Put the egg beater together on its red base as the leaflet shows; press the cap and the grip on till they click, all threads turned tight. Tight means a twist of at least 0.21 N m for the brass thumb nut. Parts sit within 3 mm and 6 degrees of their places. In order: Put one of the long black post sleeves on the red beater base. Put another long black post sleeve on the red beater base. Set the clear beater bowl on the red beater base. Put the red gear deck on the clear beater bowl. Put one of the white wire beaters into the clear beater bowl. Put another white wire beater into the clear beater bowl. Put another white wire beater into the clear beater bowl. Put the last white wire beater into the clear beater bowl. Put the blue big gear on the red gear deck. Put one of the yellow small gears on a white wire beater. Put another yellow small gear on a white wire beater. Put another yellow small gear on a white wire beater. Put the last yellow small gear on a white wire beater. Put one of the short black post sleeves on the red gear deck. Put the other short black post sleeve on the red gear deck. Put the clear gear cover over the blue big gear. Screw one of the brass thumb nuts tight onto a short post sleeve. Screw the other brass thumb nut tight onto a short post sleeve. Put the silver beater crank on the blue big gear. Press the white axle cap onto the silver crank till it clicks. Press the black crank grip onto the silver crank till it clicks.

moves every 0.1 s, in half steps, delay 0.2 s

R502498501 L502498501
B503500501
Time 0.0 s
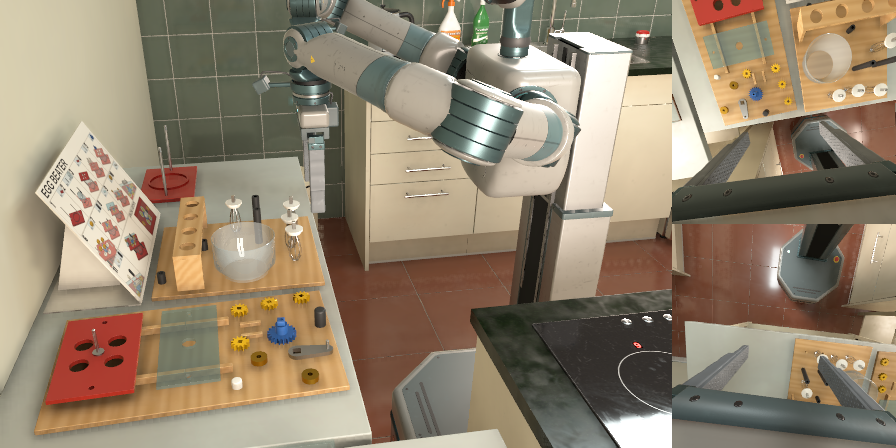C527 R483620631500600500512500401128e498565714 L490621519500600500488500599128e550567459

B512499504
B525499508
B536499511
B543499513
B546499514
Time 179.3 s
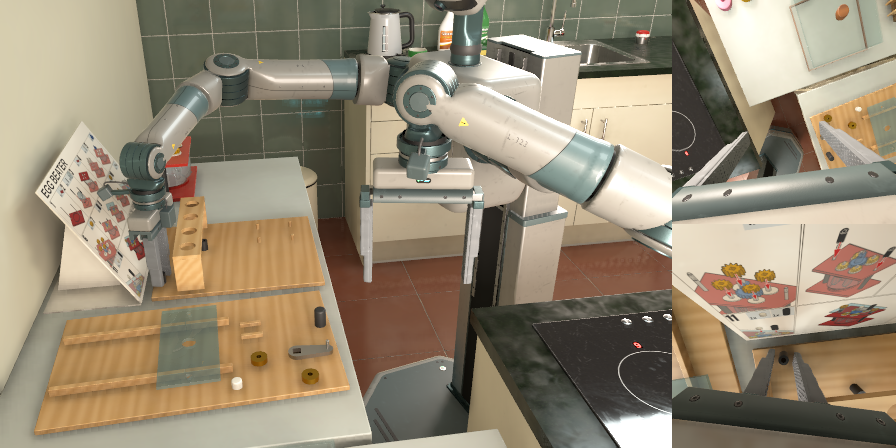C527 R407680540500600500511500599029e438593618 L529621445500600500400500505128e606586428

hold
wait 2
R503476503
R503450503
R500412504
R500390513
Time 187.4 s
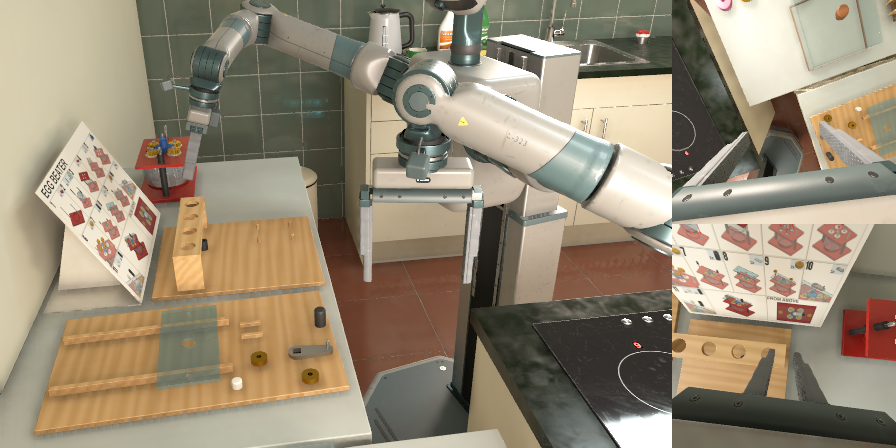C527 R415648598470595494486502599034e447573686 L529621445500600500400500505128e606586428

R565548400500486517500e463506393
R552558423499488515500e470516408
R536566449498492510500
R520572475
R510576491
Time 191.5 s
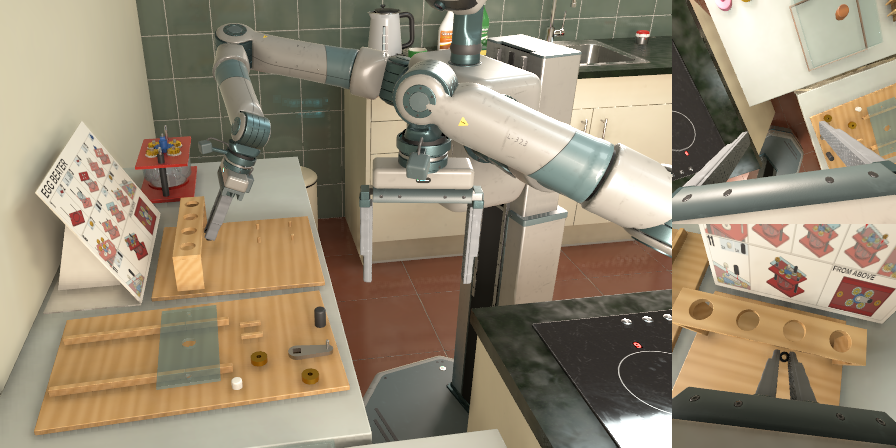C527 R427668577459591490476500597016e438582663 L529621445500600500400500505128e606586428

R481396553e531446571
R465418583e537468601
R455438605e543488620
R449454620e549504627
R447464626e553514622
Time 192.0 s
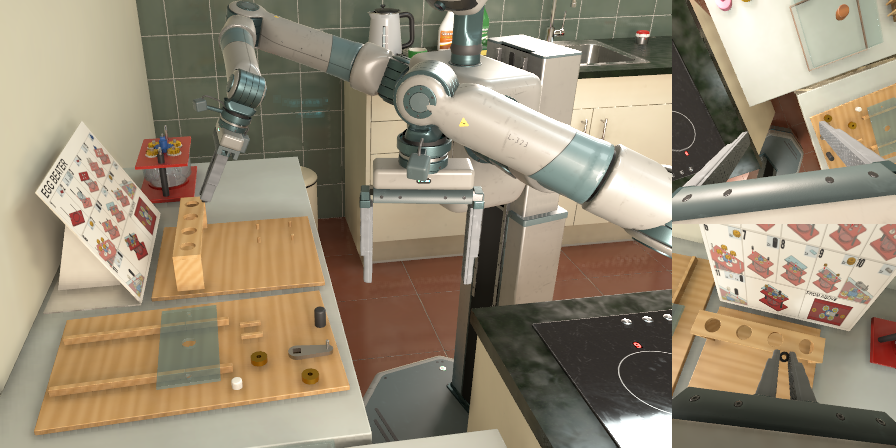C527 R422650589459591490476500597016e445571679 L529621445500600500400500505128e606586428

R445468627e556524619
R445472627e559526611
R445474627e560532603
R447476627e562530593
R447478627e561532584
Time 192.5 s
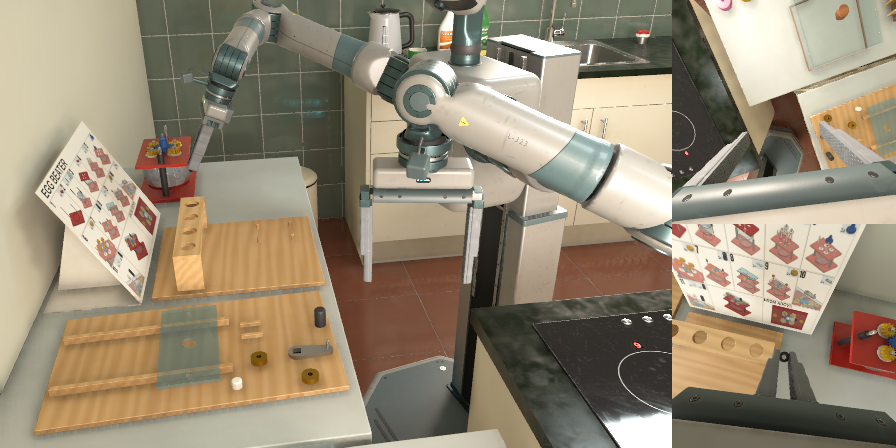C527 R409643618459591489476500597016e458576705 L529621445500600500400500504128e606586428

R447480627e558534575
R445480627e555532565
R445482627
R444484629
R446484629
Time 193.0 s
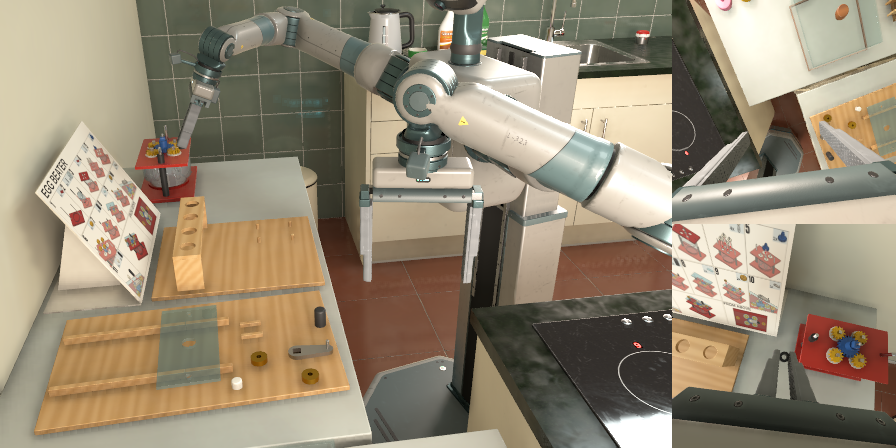C527 R398639642460591489476501597016e471583722 L529621446500600500400500505128e606586428

R446486629
R446488629
R445490627
R445492627e520510516
R445496625e512502509
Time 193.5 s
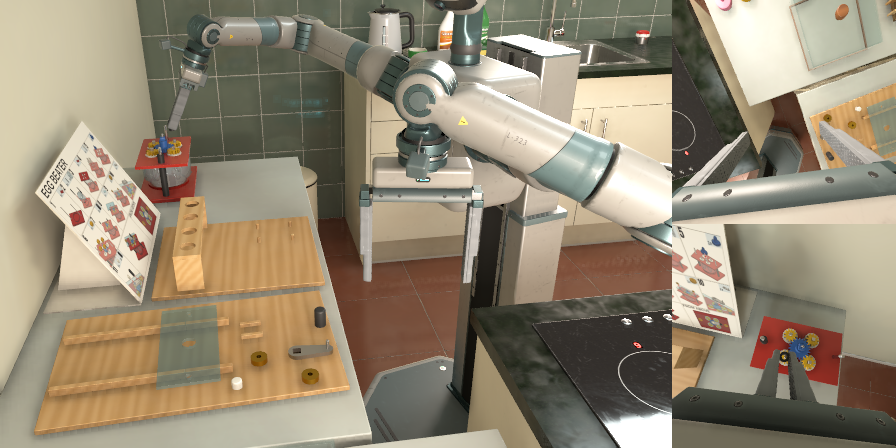C527 R385636673460591489476501597016e479590730 L529621446500600500400500505128e606586428

R449500620
R459502600
R470504574
R484504543
hold
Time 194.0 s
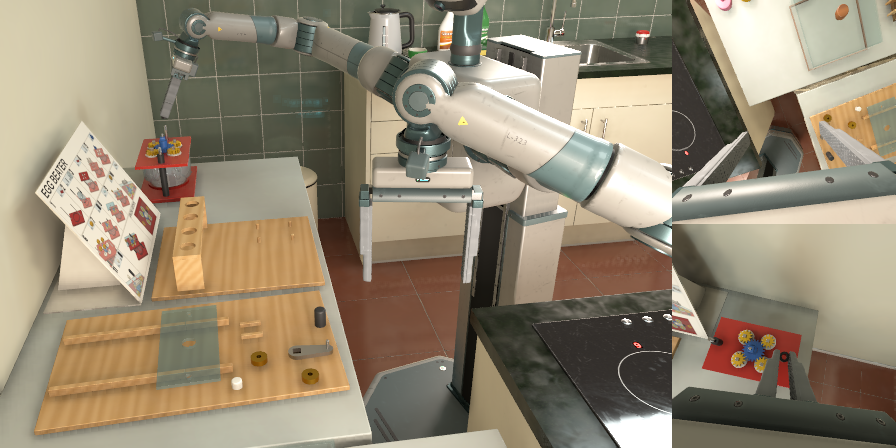C527 R376637693459591489476501597016e481591731 L529621446500600500400500505128e606586428

hold
hold
hold
hold
hold
R503496497
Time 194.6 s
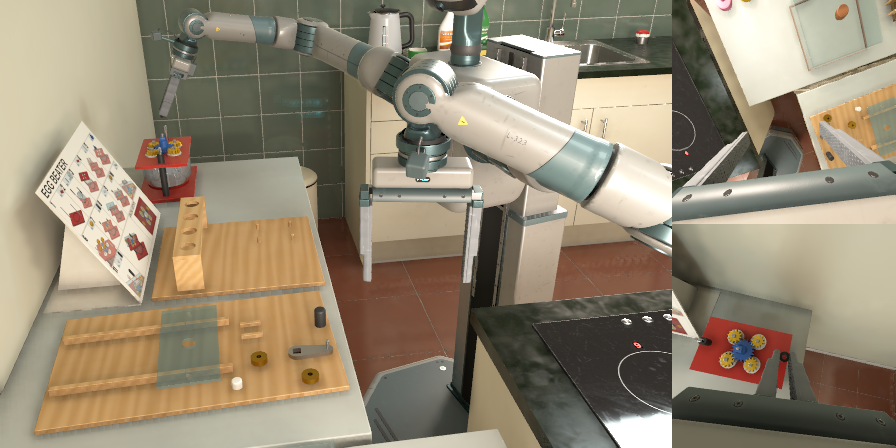C527 R375637696459591490476500597016e481591731 L529621446500600500400500505128e606586428

R504496495
hold
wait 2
R502510501
R503524499
R504532500
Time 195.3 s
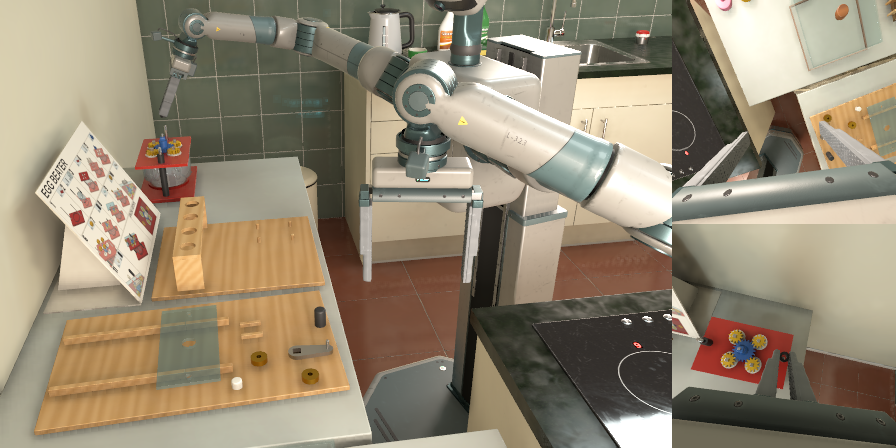C527 R375637695459591490476500597016e481591731 L529621446500600500400500505128e606586428

R504530500
R504526500
R503520499
R503514499
R502506501
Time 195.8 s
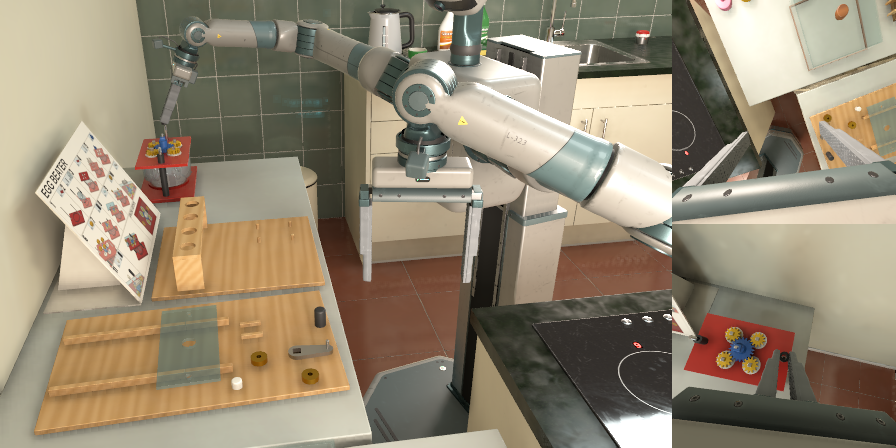C527 R375644695459591490476500597016e482593732 L529621446500600500400500505128e606586428

hold
hold
hold
R503514499
R503532499
R503542499
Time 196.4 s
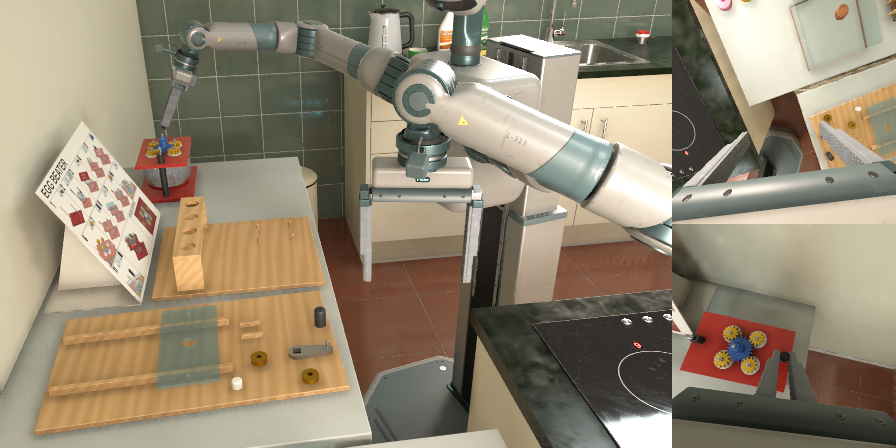C527 R375645695459591490476500597016e482594732 L529621446500600500400500505128e606586428

R502542501
R502550501
R504556501
R504558501
R502552501502498490518
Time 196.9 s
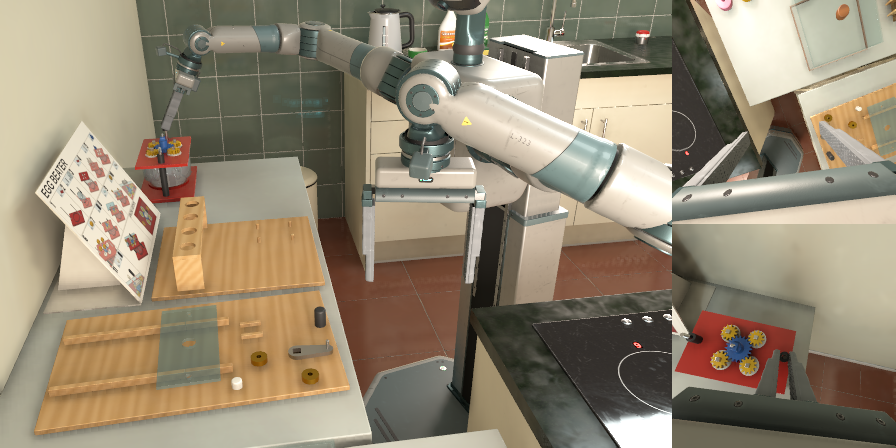C527 R375647695455589490477499597016e483595733 L530621445500600500400500505128e605586428

R501506498
R503494499500500500500
hold
hold
hold
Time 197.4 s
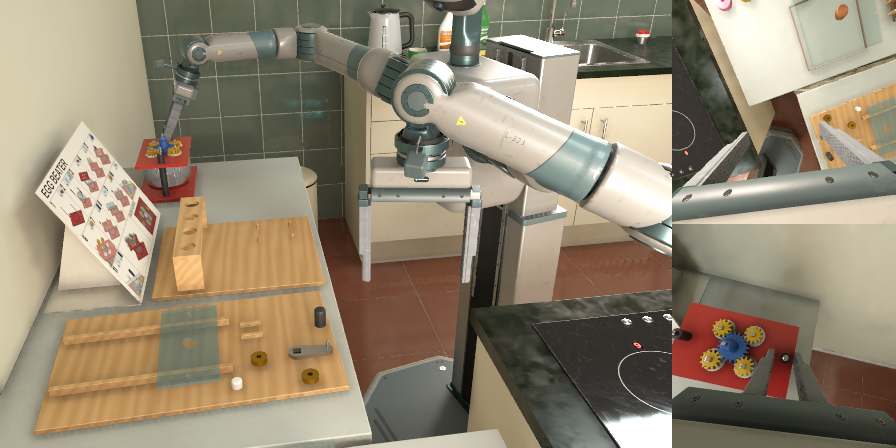C527 R375655695459591490476500597035e482596732 L529621446500600500400500504128e606586428

hold
hold
hold
R503478499
R503454499
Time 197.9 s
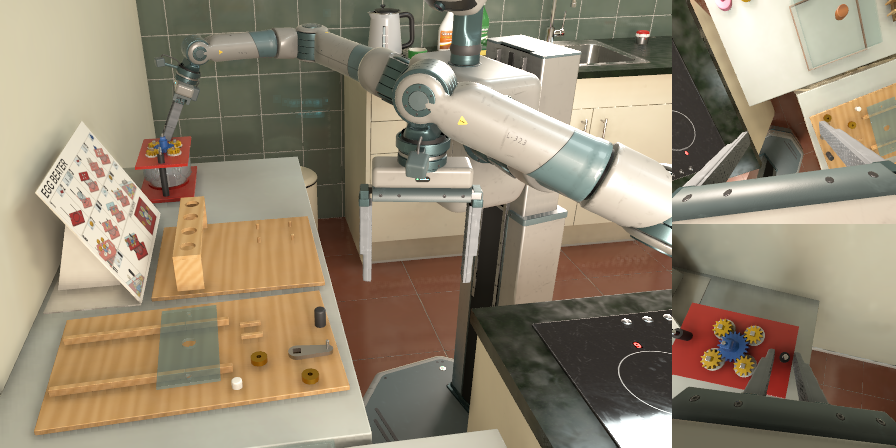C527 R375655695459591490476500597035e482596732 L529621446500600500400500505128e606586428

R505422493503496499500
R506402483505492498540
R512404451508486496540e476460478
R518422417510480495540e463450467
R524448389511476493540
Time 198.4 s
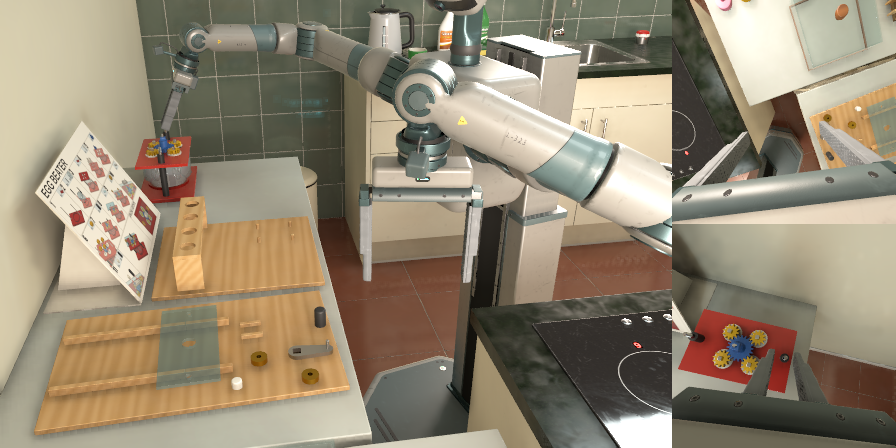C527 R376642693460591491474499596055e480592731 L529621446500600500400500505128e606586428

R526470377514474492540
R528486372512474492512
R529496370511474493500
R529504370509474493500
R528508372509474493500e448464438
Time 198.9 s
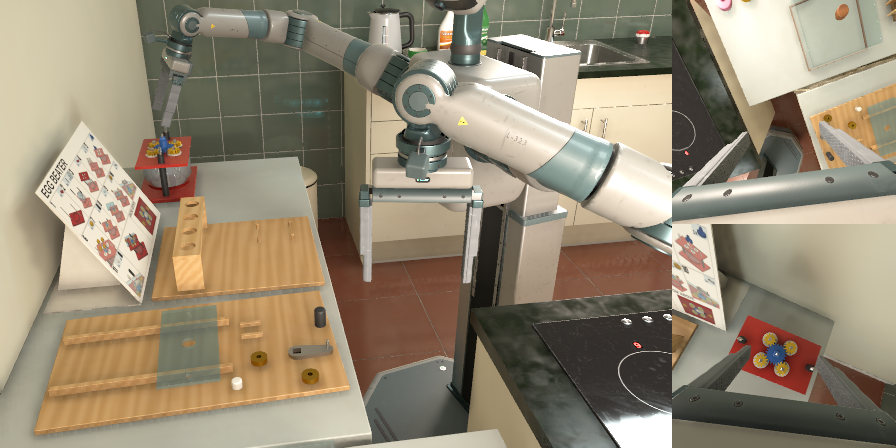C527 R380633669466594492457492590121e471583722 L529621446500600500400500505128e606586428

R528510372509474493500
R528514372509474493500
R529516370509474493500
R528518372509474493500
R527520376509474493500e446476410
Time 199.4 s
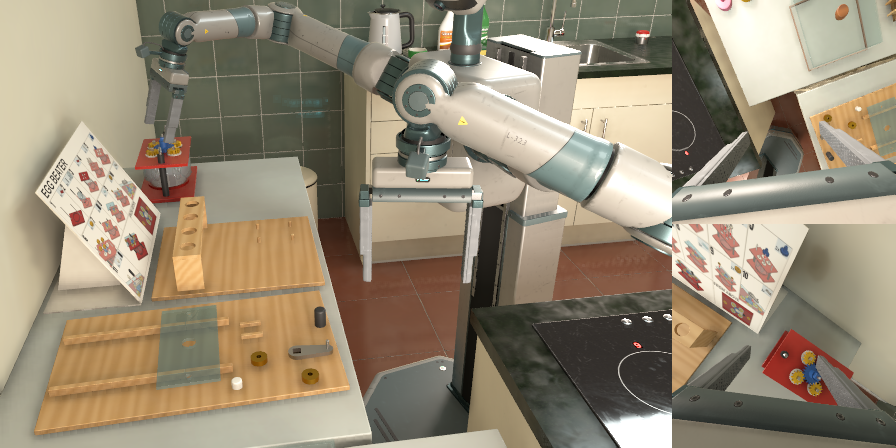C527 R386635641472596494440488579121e459576708 L529621446500600500400500505128e606586428

R527522382507476492500e452480412
R521518403504480495500e461486426
R516514429503484497500e470494442
R510508461e483498466
hold
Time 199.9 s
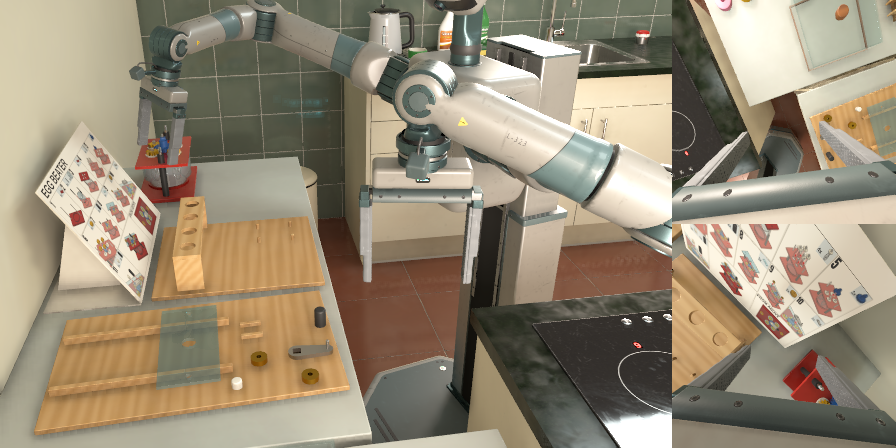C527 R390640616478598495427487567121e450572691 L529621445500600500400500505128e606586428

hold
hold
hold
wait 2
R500500504
hold
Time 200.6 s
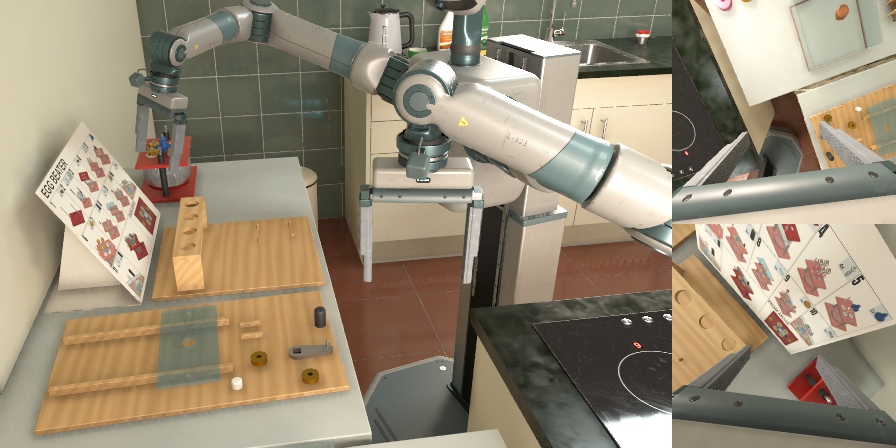C527 R391641613479598495425487564121e449572689 L529621445500600500400500504128e606586428

hold
hold
R501498503
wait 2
B500501504
B499503518
B498506536
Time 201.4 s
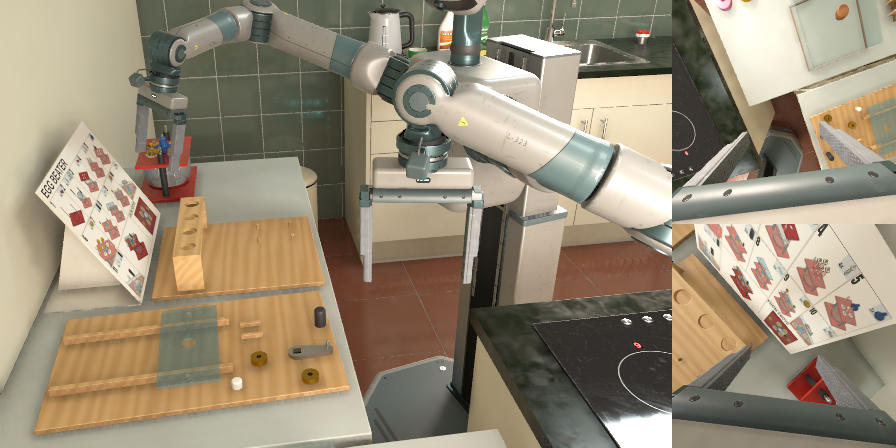C527 R391641613479598495425487564121e449572689 L529621445500600500400500504128e607586428

B497508551
B497510558
B497510559
B497508552
B498506539
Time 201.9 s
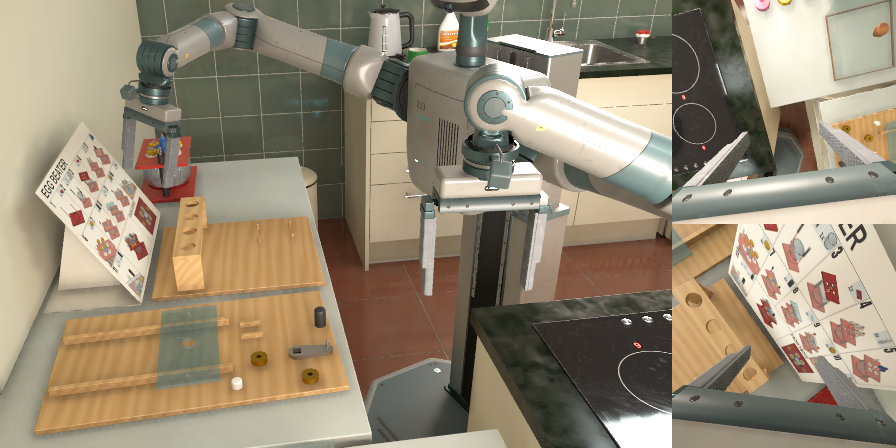C527 R393641578480598492415487551121e437572660 L558621436500600500401500488128e640586432

B499503521
hold
hold
hold
hold
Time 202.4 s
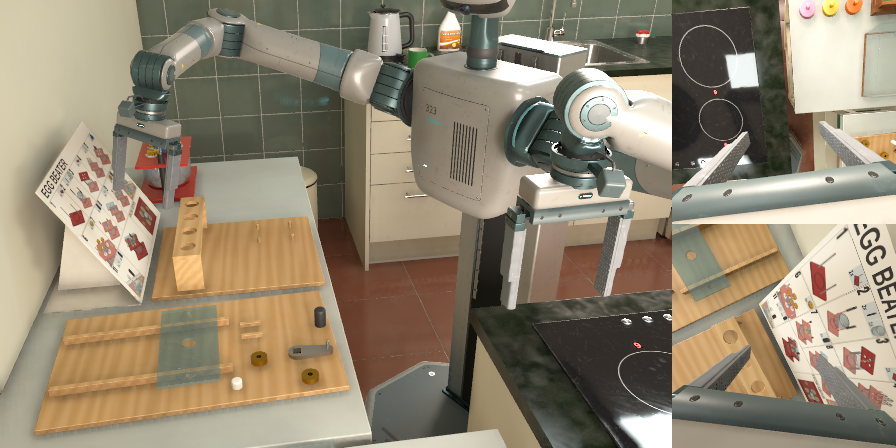C527 R397641559481598490411487543121e434572648 L574621433500600500402500478128e653586436

hold
hold
hold
R502500501
R510502484501496498500
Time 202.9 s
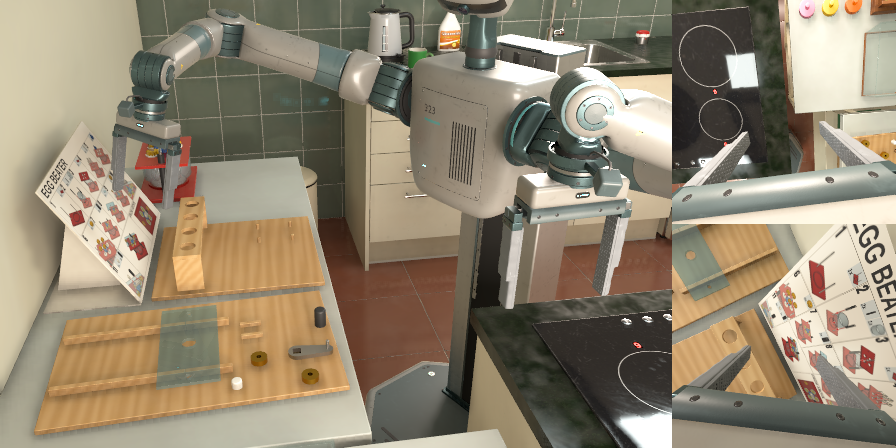C527 R397641559481598490411487543121e434572648 L574621433500600500402500478128e653586436

R519506465503492499500
R533512433505484498500
R546520410508478496500
R555528392508474495500
R557532387508474495500e496502379
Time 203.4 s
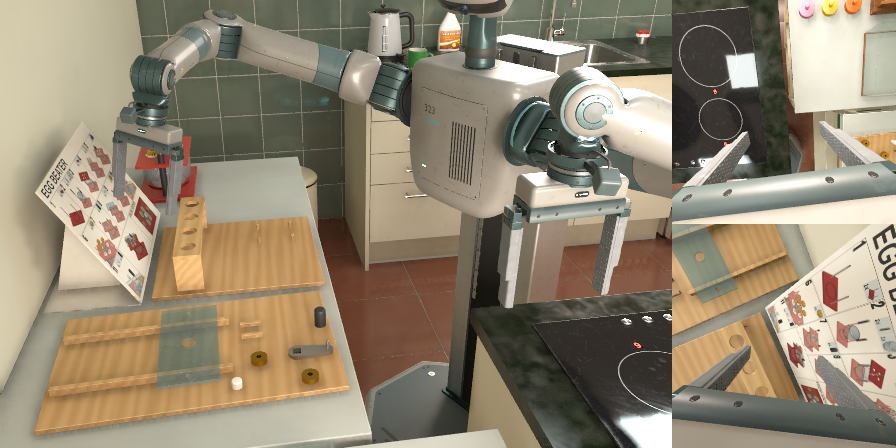C527 R402643549483598491407487535121e432572638 L574621433500600500402500478128e653586436

R557538387507474494500
R556538389507474494500
R555542390507472494500
R555544390507472494500
R555546390505472493500
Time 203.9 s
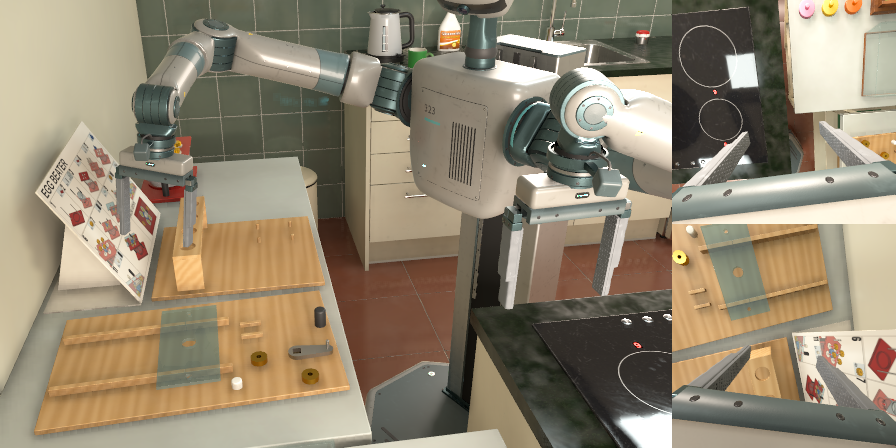C527 R415652522490599495401491513121e432574612 L574621433500600500402500478128e653586436

R555548392505474493500
R554550394505474493500
R554552394505474493500e539544376
R553554396505472493500e546548381
R551556404503474492500e549550384
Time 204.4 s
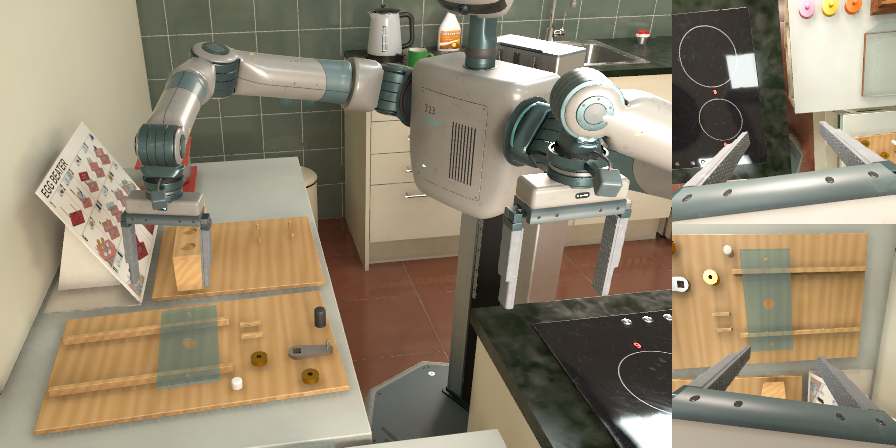C527 R425662501496600498400496495121e437582586 L574621433500600500402500478128e653586436

R542548422502478494500e545548406
R529536445501486496500
R515520471499492497500
R506506489
hold
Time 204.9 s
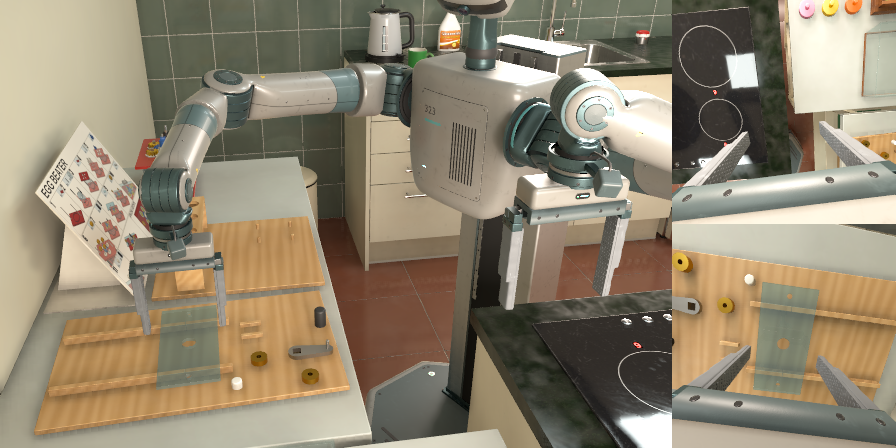C527 R433672484500600501402500481121e445591568 L574621433500600500402500478128e653586436

hold
hold
hold
R504508495
R508516490
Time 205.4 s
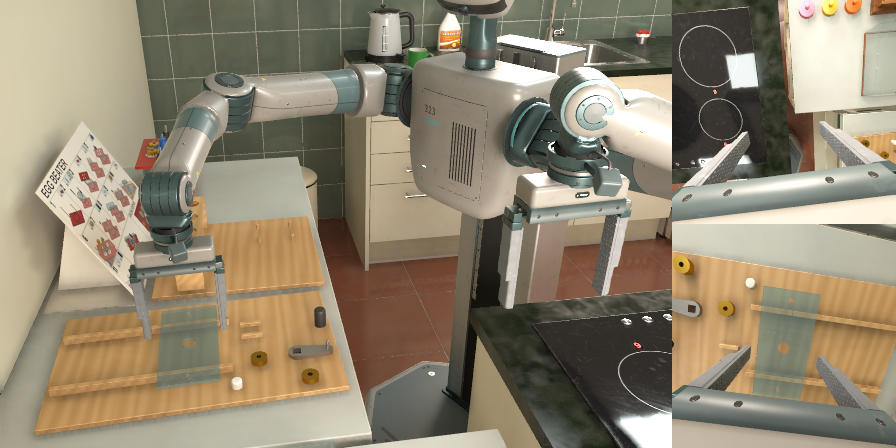C527 R433672484500600500402500480121e445591568 L574621433500600500402500478128e653586436

R508528490
R505530493
R503528497
R502522501
hold
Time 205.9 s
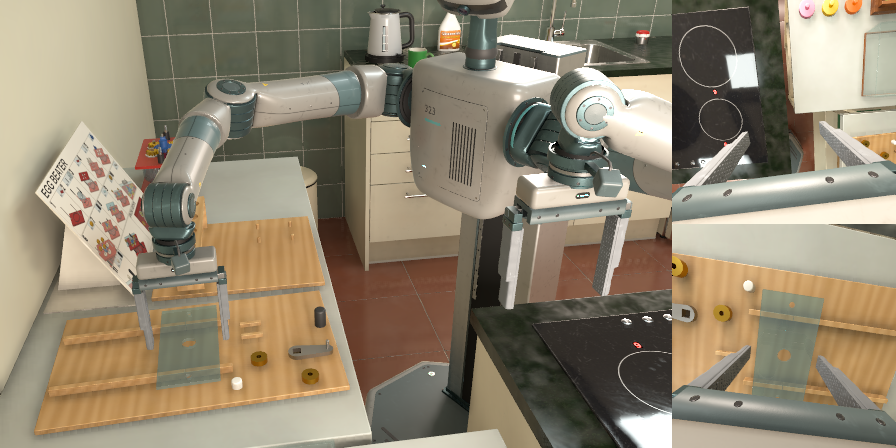C527 R434677482501600500402500480121e447595565 L574621433500600500402500478128e653586436

hold
hold
R501498503499500502478
hold
hold
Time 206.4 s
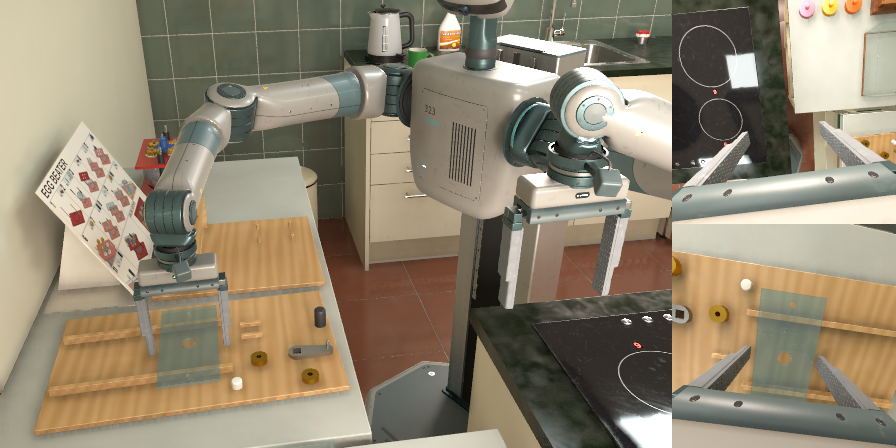C527 R434679482500600500402500480119e447596565 L574621433500600500402500478128e653586436

R499498504
hold
R499498504500500500494
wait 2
R500478506
R499454515
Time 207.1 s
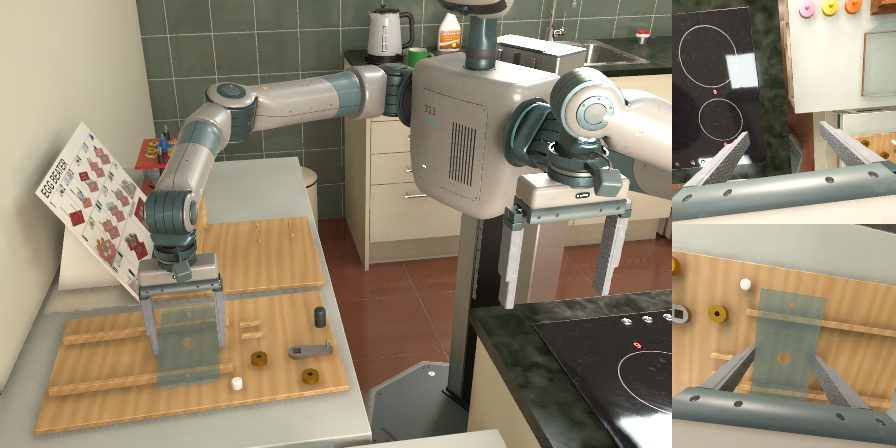C527 R434679482500600500402500480104e447596565 L574621433500600500402500478128e653586436

R491426537
R485412565
R475414591
R471424609
R468436620
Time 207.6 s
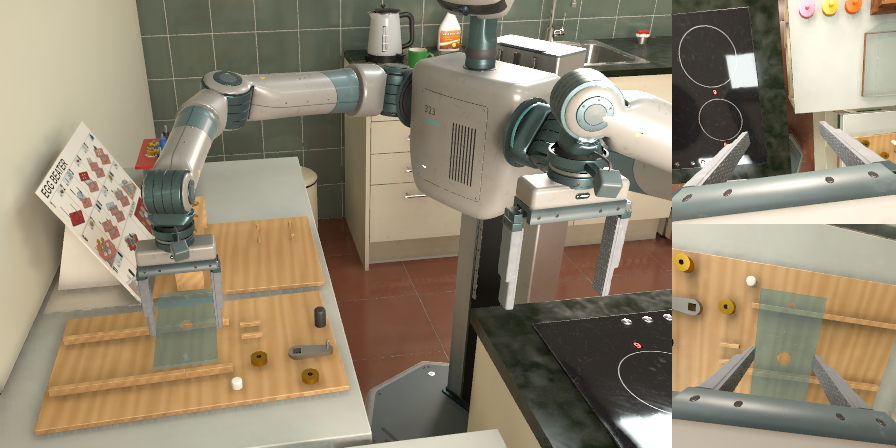C527 R432668488499600499402499480104e442586576 L574621433500600500402500478128e653586436

R467444624
R466452628e467466613
R465458630503502499500
R464460632
R464464632
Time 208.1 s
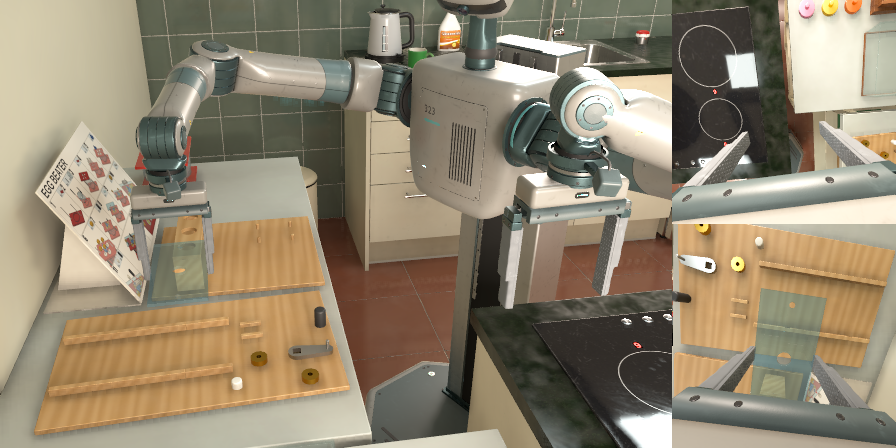C527 R425655513499600499402499480104e433578601 L574621433500600500402500478128e653586436

R464468632
R464470632
R463472634e499496619
R463474634501502498500e505496619
R463476634e510500617
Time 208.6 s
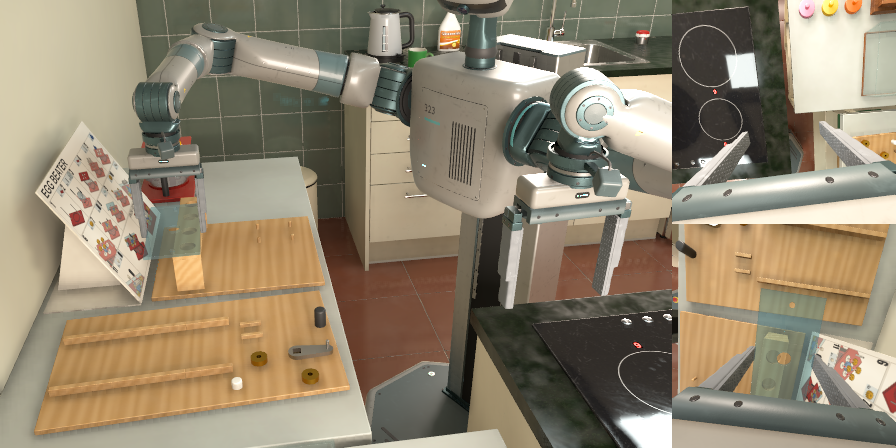C527 R417648541500600500402500481104e431575628 L574621433500600500402500478128e653586436

R465478634e513506614
R463480634e517510609
R463480634
R463482634
R464484632
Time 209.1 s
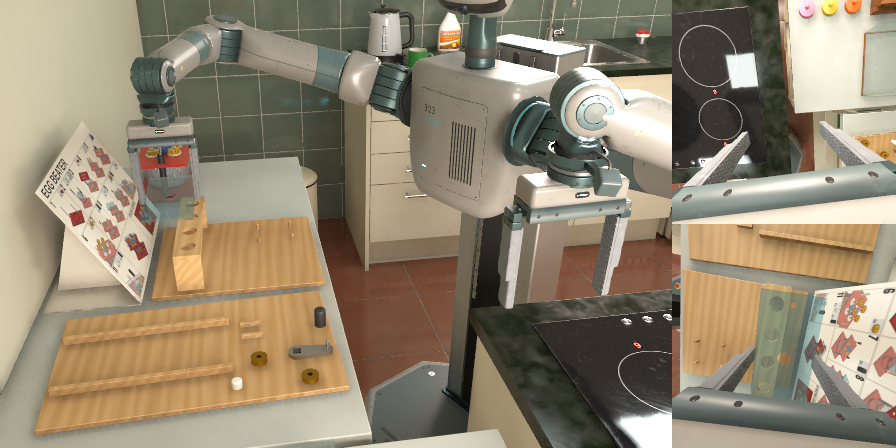C527 R409644570500600500402500482104e434577654 L574621433500600500402500478128e653586436

R464484632
R465486634502502501500
R465486634e536522586
R463488634e539520580
R464488632500502500500e536524571
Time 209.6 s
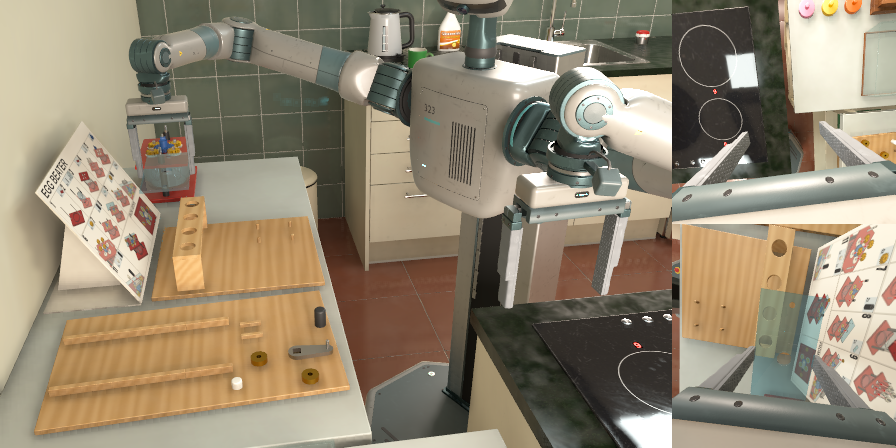C527 R401641598500600500402500482104e441582675 L574621433500600500402500478128e653586436

R464490632e537526567
R464490632e535526560
R463492634e534522553
R466494632
R465496634
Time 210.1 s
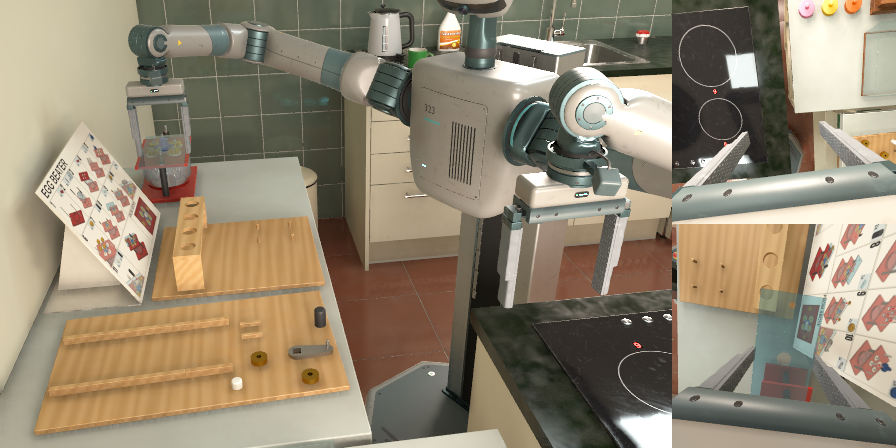C527 R393639626500600499401500483104e449587691 L574621433500600500402500478128e653586436

R466498632
R464500632502502501500
R465504630
R467508624
R473510603
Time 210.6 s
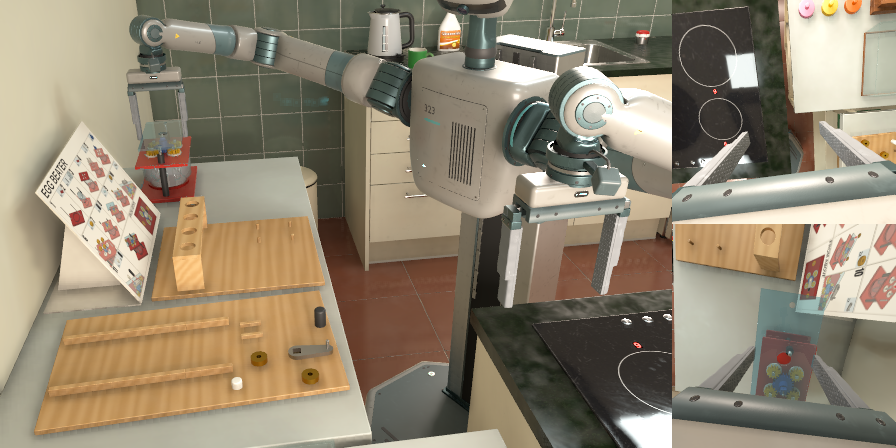C527 R385639655500600499401500483104e455593699 L574621433500600500402500478128e653586436

R480508576
R489502543
R496498518
hold
hold
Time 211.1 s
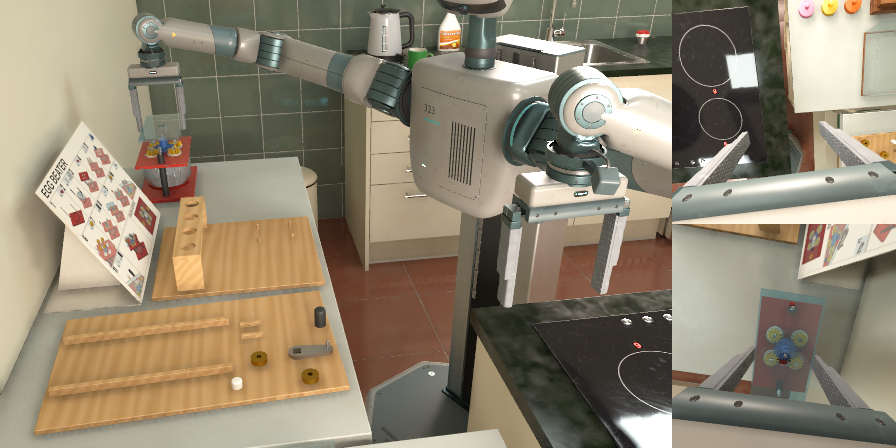C527 R380641673500600499401500484104e457595701 L574621433500600500402500478128e653586436

hold
hold
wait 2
R503496497
hold
R503496497
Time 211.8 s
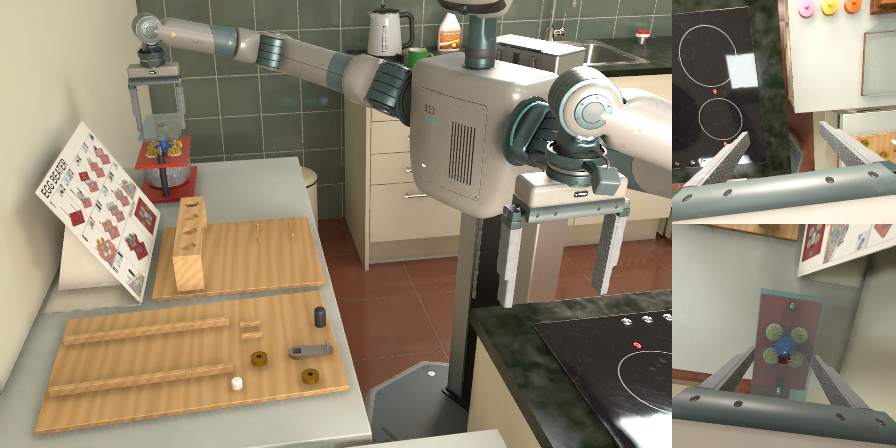C527 R380641673500600500401500484104e457595701 L574621433500600500402500478128e653586436

hold
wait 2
R503508499
R501520498
R501526498
R501526498
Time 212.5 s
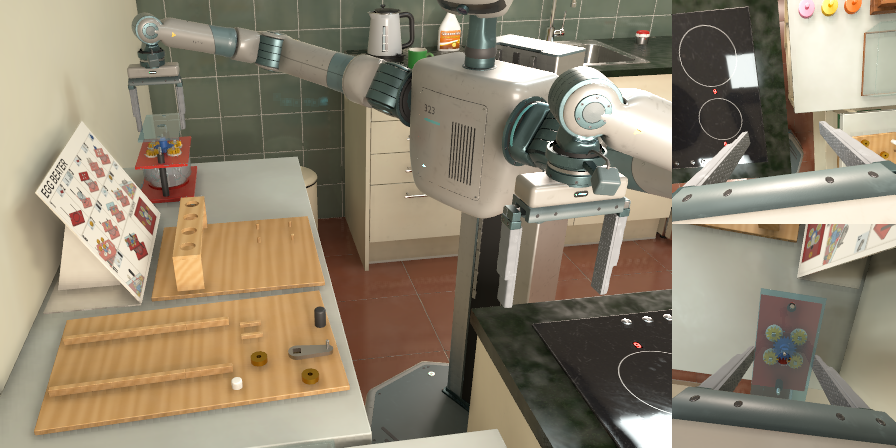C527 R380642672500600500401500484104e457595701 L574621433500600500402500478128e653586436

R503522499
R502518501
hold
hold
hold
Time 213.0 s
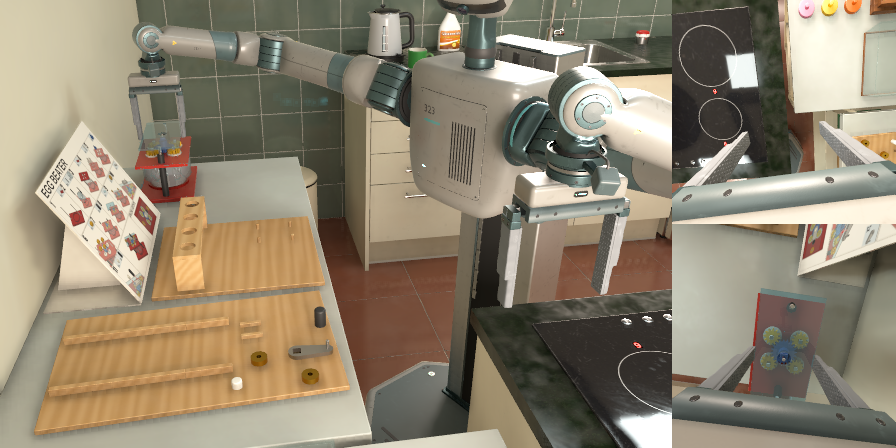C527 R379647672500600500401500484104e458596702 L574621433500600500402500478128e653586436

hold
R504498501
R503492503
R503498503
R504504501
R504506501
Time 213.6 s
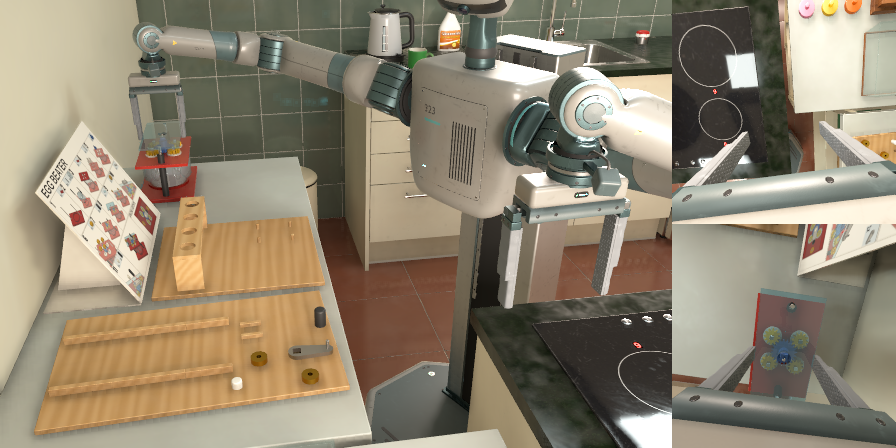C527 R379647672500600500401500484104e458596702 L574621433500600500402500478128e653586436

hold
hold
hold
R502500501
R500504500
R500508500
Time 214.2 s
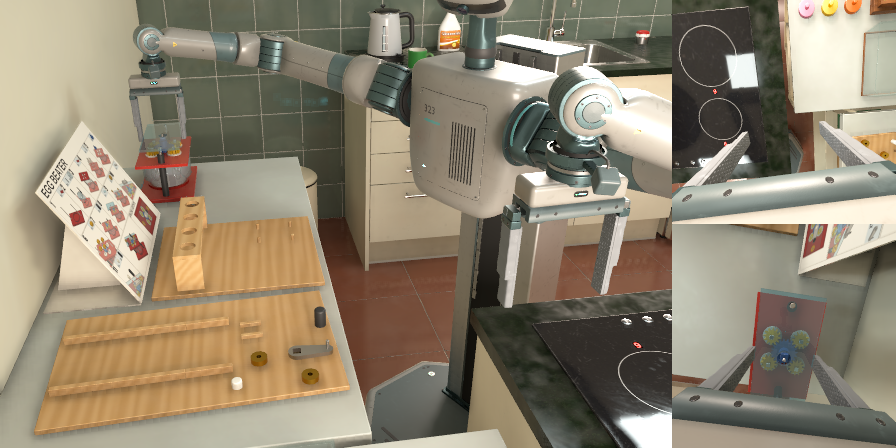C527 R379648672500600500401500484104e458596702 L574621433500600500402500478128e653586436

R502510501
R503512499
R503514499
R502510501
hold
